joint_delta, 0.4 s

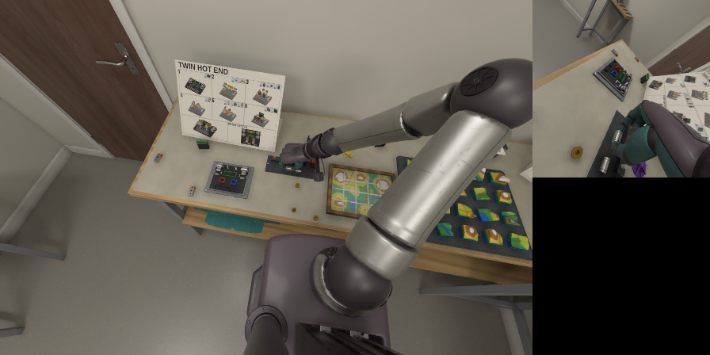R joints 28 50 37 117 37 16 -129, 438 136 65, 14 0 -99, 4 100 0, 9, tips 15 31 124, 15 64 125, 7 45 63, -10 42 56, -22 42 51. Torso joints 774. Base. Camera 6 162 791, 46 7 -88, 14 -99 0

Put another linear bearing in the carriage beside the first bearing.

R326482493478566467609491t502517495i503484495m500500500r500500499l501499500
